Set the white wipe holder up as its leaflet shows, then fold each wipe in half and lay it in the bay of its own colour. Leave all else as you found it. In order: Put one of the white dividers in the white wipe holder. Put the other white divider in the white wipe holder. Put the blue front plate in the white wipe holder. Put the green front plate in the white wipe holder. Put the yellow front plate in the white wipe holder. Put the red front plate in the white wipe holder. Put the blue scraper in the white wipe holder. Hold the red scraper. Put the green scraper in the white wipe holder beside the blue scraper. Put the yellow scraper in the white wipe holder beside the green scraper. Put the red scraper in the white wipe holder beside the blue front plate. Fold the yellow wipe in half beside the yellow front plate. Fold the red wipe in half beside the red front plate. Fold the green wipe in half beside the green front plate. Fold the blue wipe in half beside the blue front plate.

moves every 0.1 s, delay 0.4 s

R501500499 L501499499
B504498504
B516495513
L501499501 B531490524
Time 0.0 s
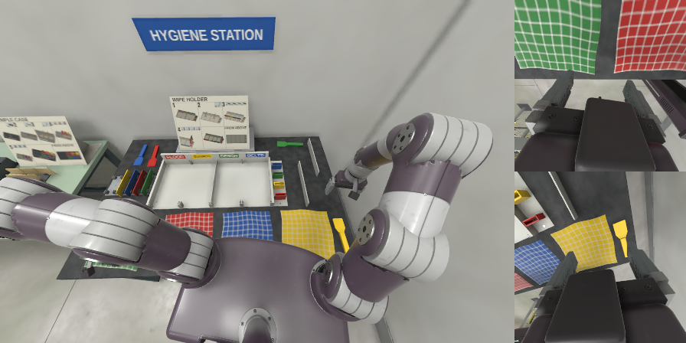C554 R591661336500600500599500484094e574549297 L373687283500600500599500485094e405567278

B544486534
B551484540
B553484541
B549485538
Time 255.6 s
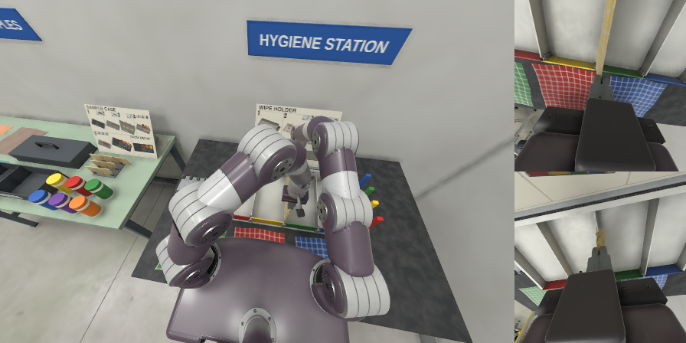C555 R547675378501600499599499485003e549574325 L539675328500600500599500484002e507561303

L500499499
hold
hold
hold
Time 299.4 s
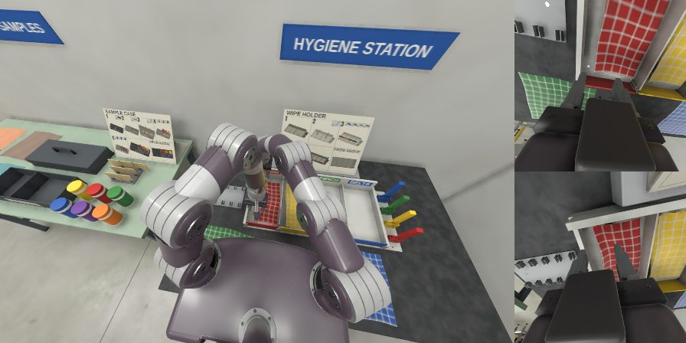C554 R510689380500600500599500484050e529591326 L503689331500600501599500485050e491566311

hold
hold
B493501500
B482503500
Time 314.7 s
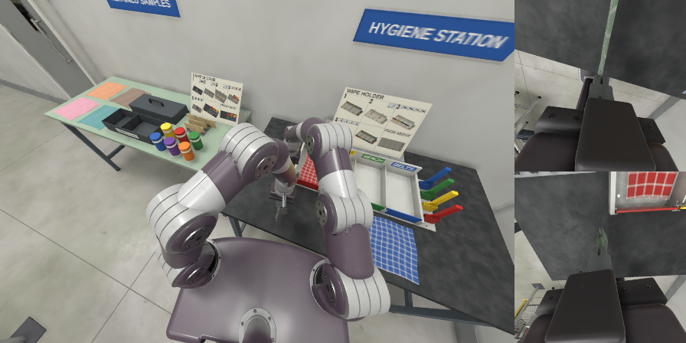C554 R540675378500600500597500475002e546575324 L528675330500600500597500475002e499560302

hold
hold
L499500498
hold
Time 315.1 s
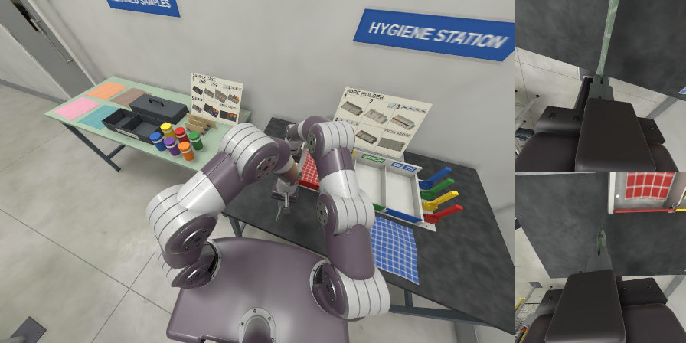C554 R541673378500600499597500477002e546573323 L529673329500600500597500477002e499559301

hold
hold
hold
hold
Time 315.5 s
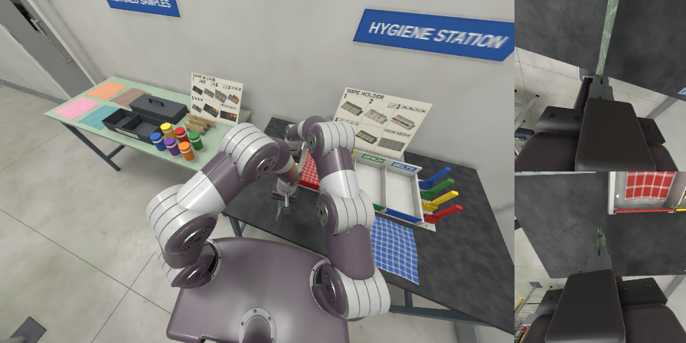C554 R540673378500600499597500477002e546573323 L529674329500600500597500477002e499559301

hold
hold
hold
B502497499
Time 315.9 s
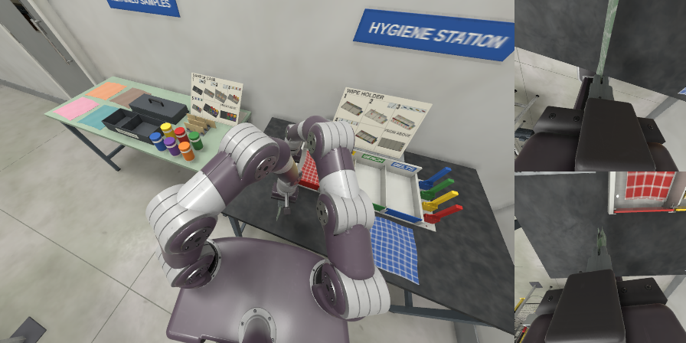C554 R540673378500600499597500477002e546573323 L529674329500600500597500477002e499559301

B505490498
B508482497
B511474495
B515467493
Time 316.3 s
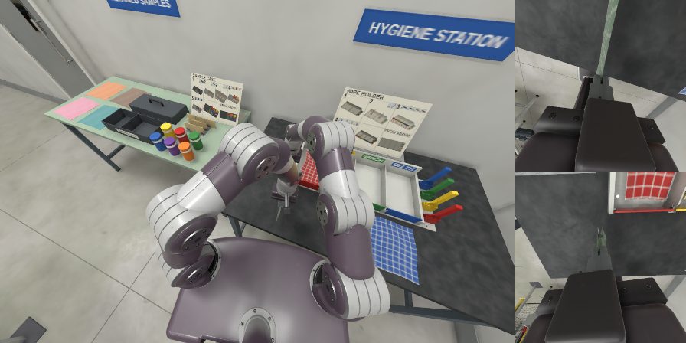C554 R540673378500600499597500477002e546573323 L529674329500600500597500477002e499559301

B519460492
B521454491
B523448490
B525443488
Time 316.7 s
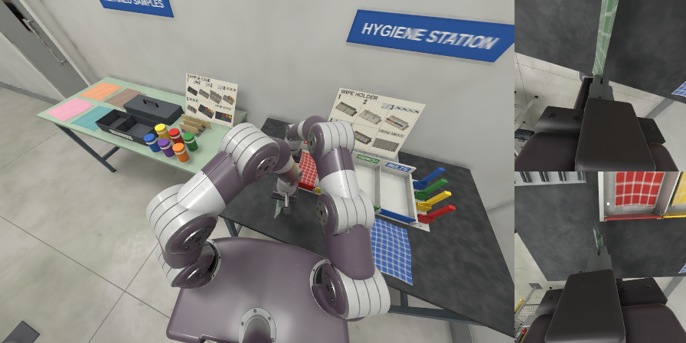C554 R541673378500600499597500477002e545573323 L530674330500600500597500477002e499559301

B527439487
B529436487
L501499499 B530434487
B530434487
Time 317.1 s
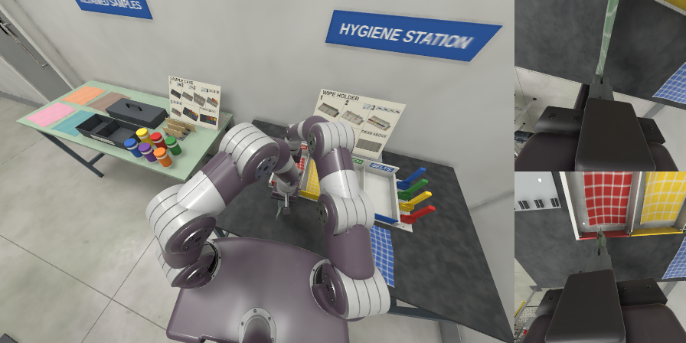C554 R541673378500600499597500477002e544573323 L529674329500600500597500477002e497559300

B530434487
B529435487
B528436487
B527439488
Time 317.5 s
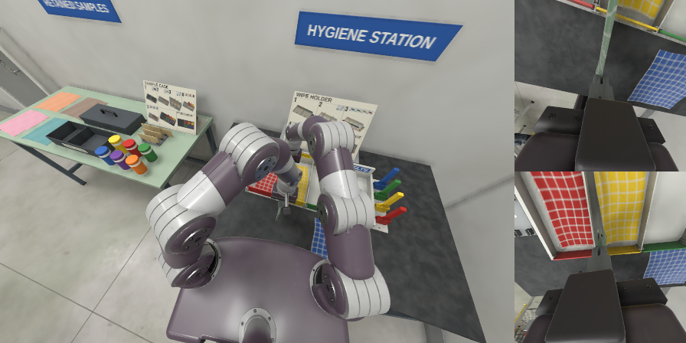C555 R540673378500600499597500477002e542573322 L529674329500600500597500477002e495559300

B526443489
B524448489
B521454490
B518460492
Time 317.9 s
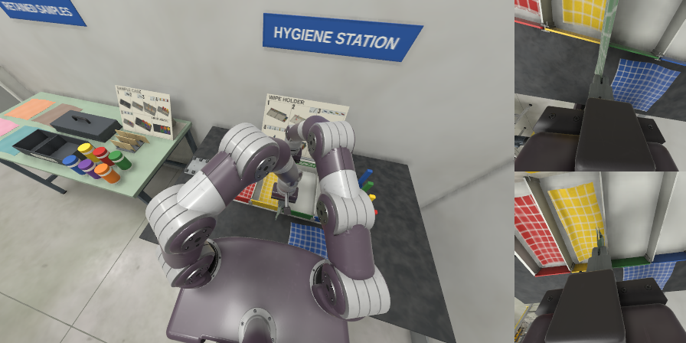C555 R540673377500600499597500477002e542573322 L529674329500600500597500477002e495559300

B515467494
B512474495
B508482496
B504490498
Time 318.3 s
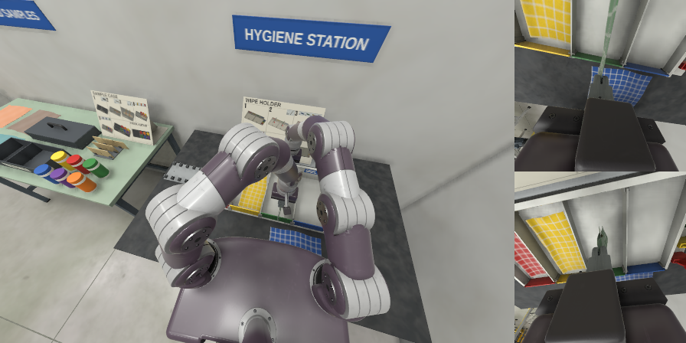C555 R540673377499600499597500477002e543573322 L528674329499600500597501477002e496559300

hold
hold
hold
hold
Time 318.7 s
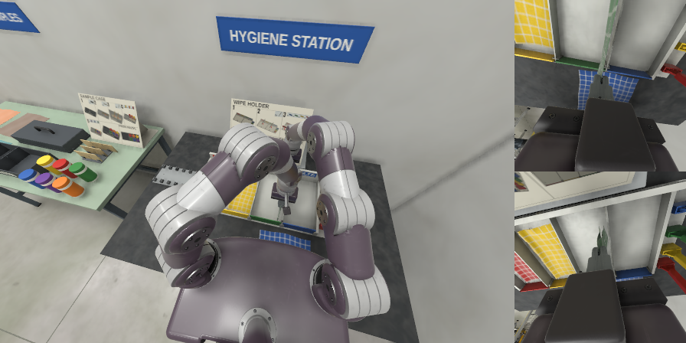C555 R540673377499600499597500477002e544573323 L528674329499600500597501477002e497559301

hold
hold
hold
hold
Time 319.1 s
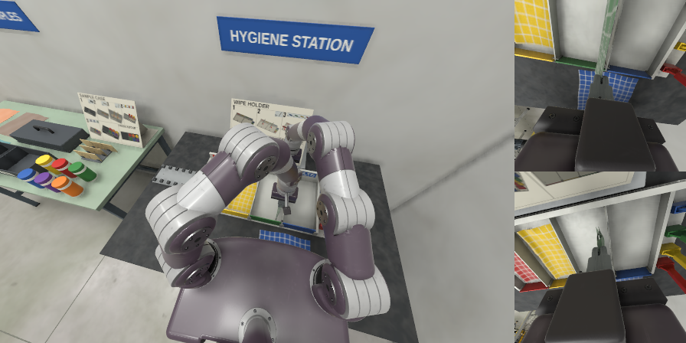C554 R541673378500600500597500477002e547573323 L529673329500600500597500477002e500559301

L499499499
hold
hold
hold
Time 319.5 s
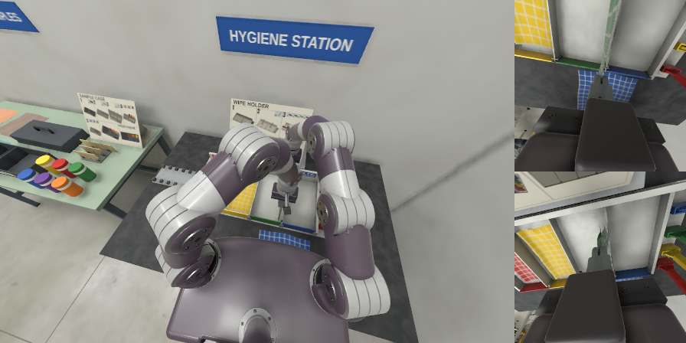C554 R540673378500600499597500477002e546573323 L529674329500600500597500477002e499559301

hold
hold
hold
hold
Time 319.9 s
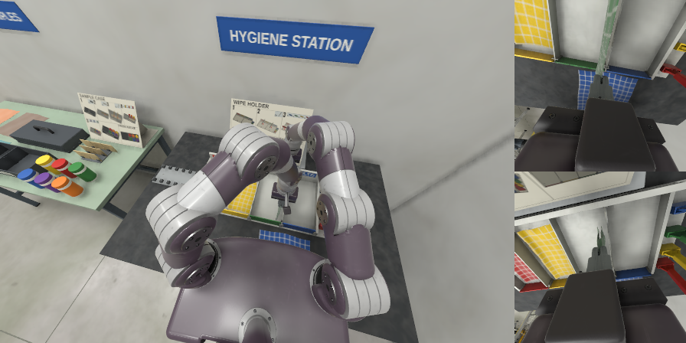C554 R540673378500600499597500477002e546573323 L529674330500600500597500477002e499559301

hold
hold
hold
hold
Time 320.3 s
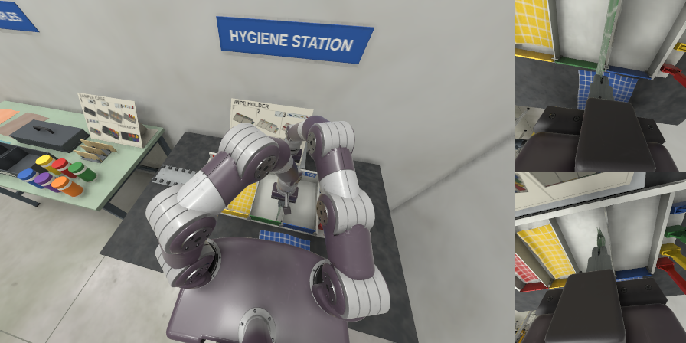C554 R540673378500600500597500477002e546573323 L529674330500600500597500477002e499559301

hold
hold
hold
hold
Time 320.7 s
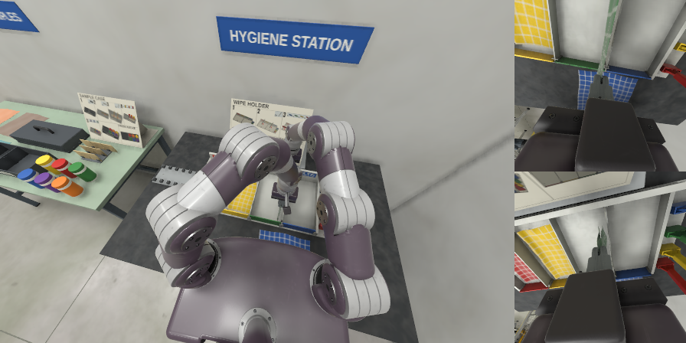C554 R540673378500600499597500477002e546573323 L529674330500600500597500477002e499559301

hold
hold
R501503501 L501504501
R503508504 L503509503
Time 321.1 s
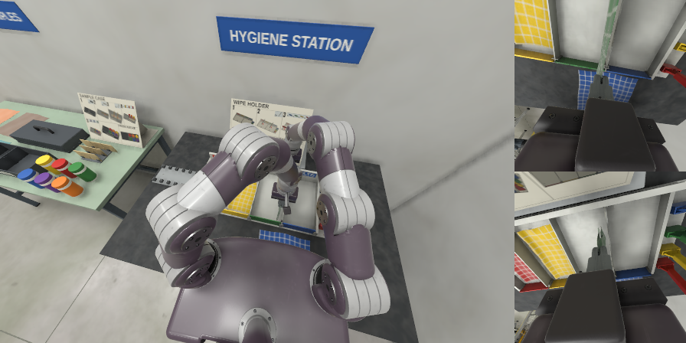C554 R540673378500600499597500477002e546573323 L529674330500600500597500477002e499559301

R506515506 L505515506
R507520508501500500500 L507519508
R505521505 L505521506
R502519502 L503519502
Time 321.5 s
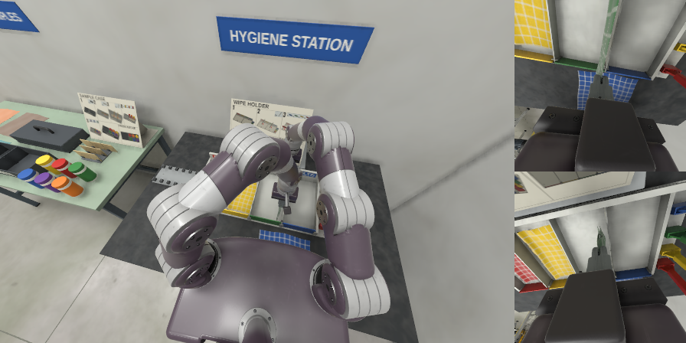C554 R541674378500600499597500477002e546574324 L529675330500600500597500477002e500560302

R499517500 L500517500
R497515499 L498516499
R494513500 L495514500
R491511501 L492511501
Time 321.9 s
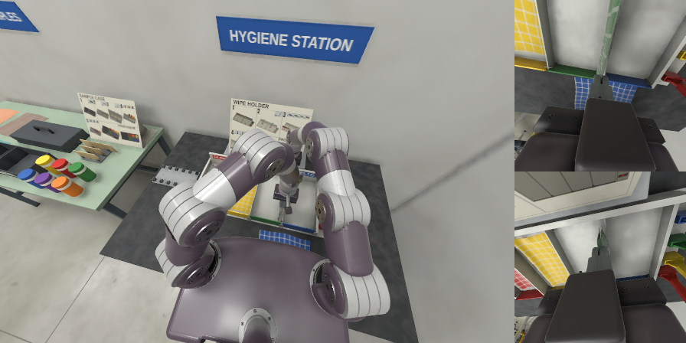C555 R543683381500600500597500477002e547581327 L531683333499600500597501477002e503566305

R490509502 L489509502
R489508502 L488508502
R489507502 L489508501
R489507501 L489508501
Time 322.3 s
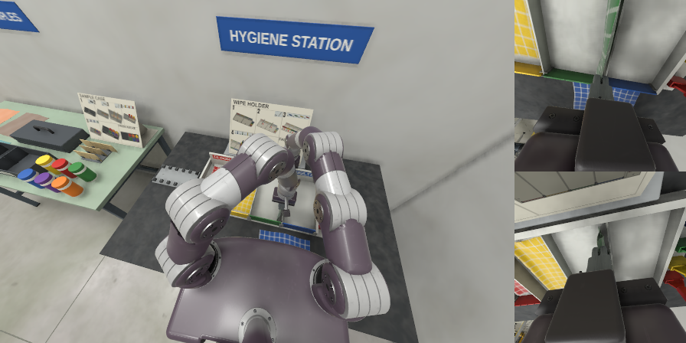C554 R542689382500600500597500477002e547586329 L530690333500600500597500477002e506571308

R489507501 L489508502
R489509501 L489508502
R490509502 L490508501
R490509501 L490509501
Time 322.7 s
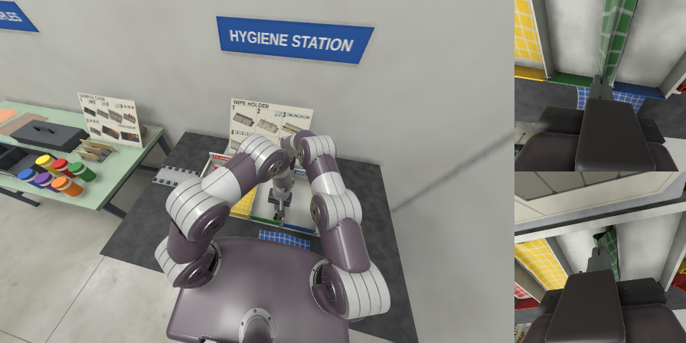C555 R537693383500600500597500477002e544590330 L526694334500600500597500477002e505574310

R490508501 L490509502
R490509501 L490508502
R490509502 L490508502
R490509501 L490509501
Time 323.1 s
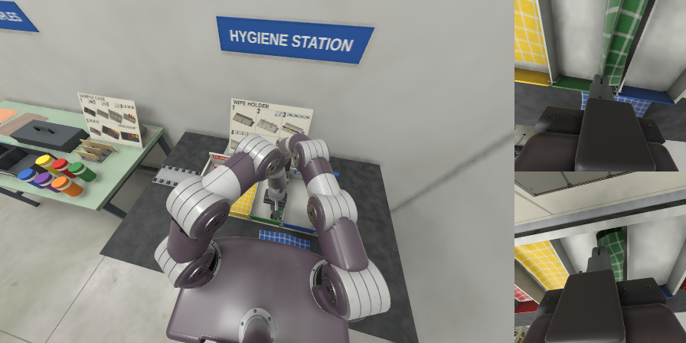C555 R533697384500600500597500477002e542595330 L522698335500600500597500477002e503576313

R491509501 L490510501
R491509501 L491510501
R491509502 L491510501
R490509502501500500500 L491509502
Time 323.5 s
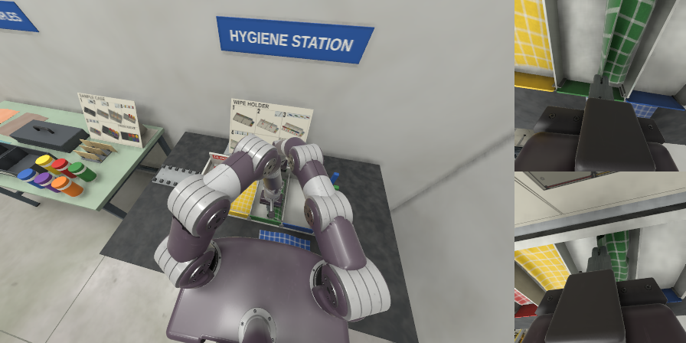C554 R529701384500600500597500477002e539600331 L518701336500600500597500477002e502579315

R491510501 L491509502
R492509500 L491509501
R492508501 L492509501
R492508501 L493508501
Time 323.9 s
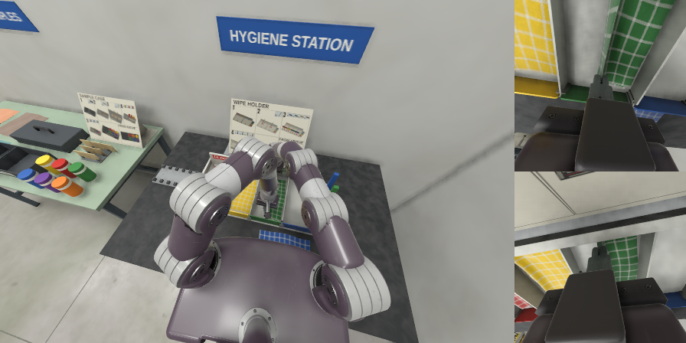C555 R525705385500600500597500477002e537606331 L514706337500600500597500477002e501582318

R493509501 L493508501
R494508501 L493508501
R495506500 L495506501500500499500
R496504499 L496504500
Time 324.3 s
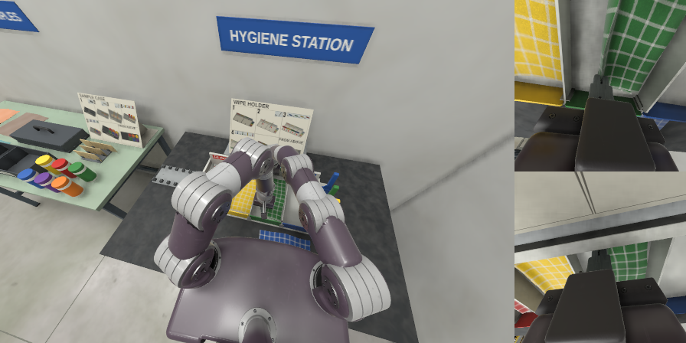C555 R522709386500600500597500477002e535612330 L510710338500600500597500477002e499585320

hold
hold
hold
hold
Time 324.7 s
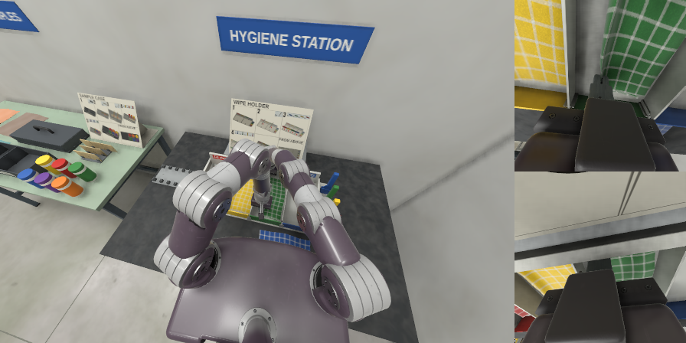C554 R519713387500600500597500477002e534618330 L508713339500600500597500477002e498588322

hold
hold
L501500499
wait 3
R500499499500500500512 L500499499500500500512
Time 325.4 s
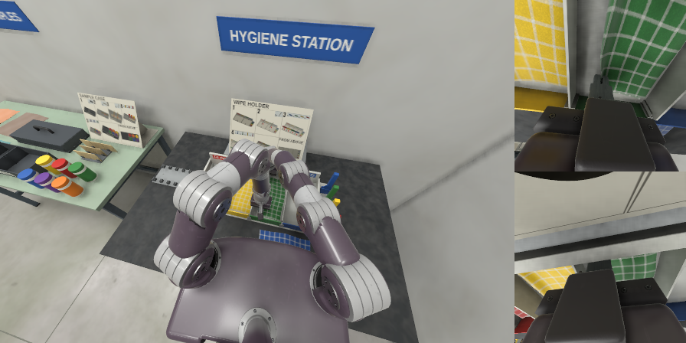C554 R519713387500600500597500477002e534619330 L507714339500600500597499477002e498589322

hold
hold
hold
R500499499
R499499499 L499499500
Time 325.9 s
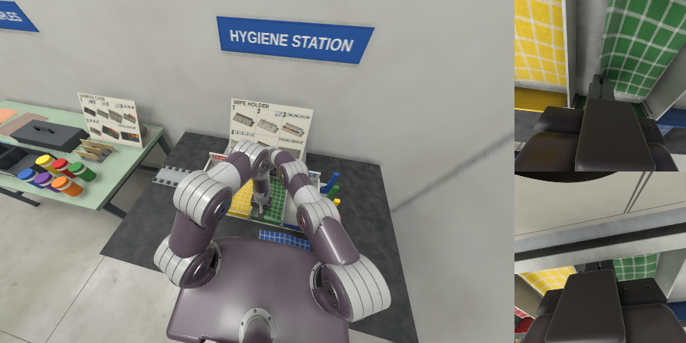C554 R519713387500600500597500477015e534619330 L507714339500600500597499477015e498589322

R499498499
R499498499 L498499500
R498498499
R498499499 L498498499
R498498500 L497498500
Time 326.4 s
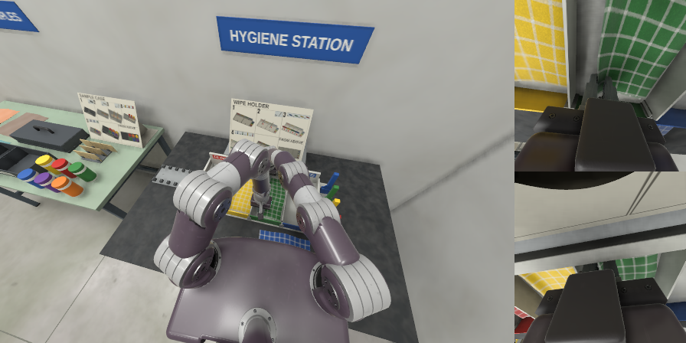C555 R518713387500600500597500477014e533619330 L507714339500600500597499477014e498589322

R497498500 L497498500
R496497499 L497498500
R496497499 L496497500
R497495499 L497495500
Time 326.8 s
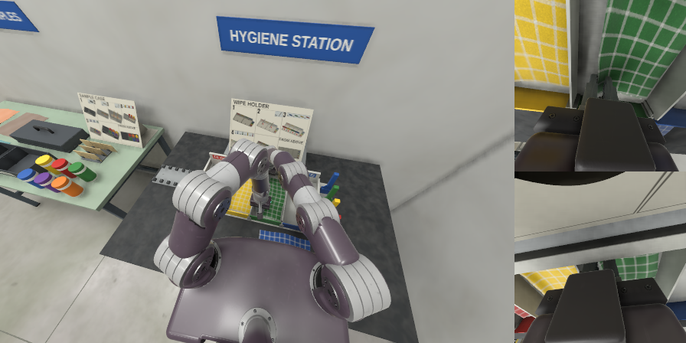C555 R518713387500600500597500477014e533620329 L506713339501600500597499477014e497589323

R498494499 L498494500
R499492499 L499492500
R500491499 L499491499
R500489499 L500489499
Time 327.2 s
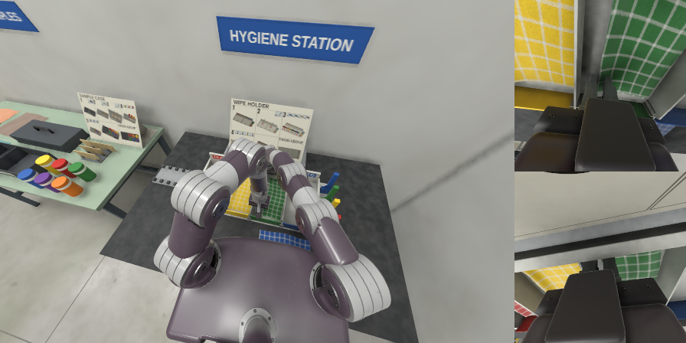C555 R516712388500600500597500477014e532621329 L505713339501600500597499477014e496588323

R500487499 L500487499
R500484498500500500503 L500484499500500501503
R500480498 L500480499
R503476498500500500510 L502476498500500500511
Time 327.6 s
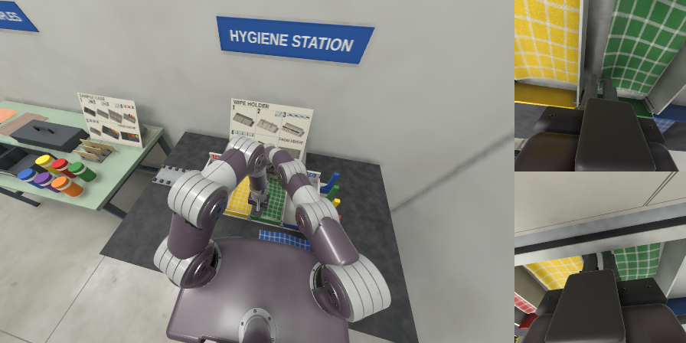C555 R516709388500600500597500477014e532618329 L504710340501600500597499477014e495585322

R507472497 L507472497
R511468496499500500515 L511469495500500500515
R514465494 L514466494
R514468495500500500508 L514468495500500500507
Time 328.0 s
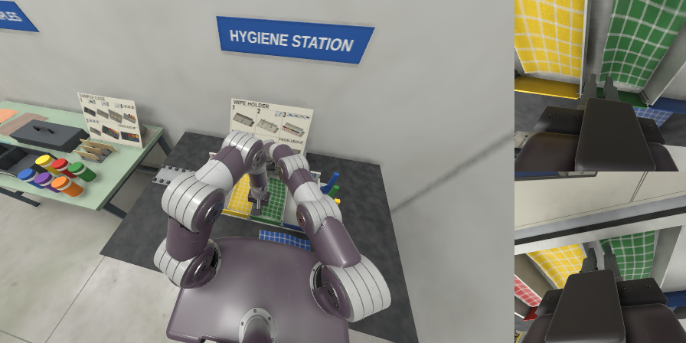C555 R516703388500600501597500477017e532611330 L504704340500600500597500477017e494579320

R512475496 L511475496
R507484497 L507484497
hold
R501498499
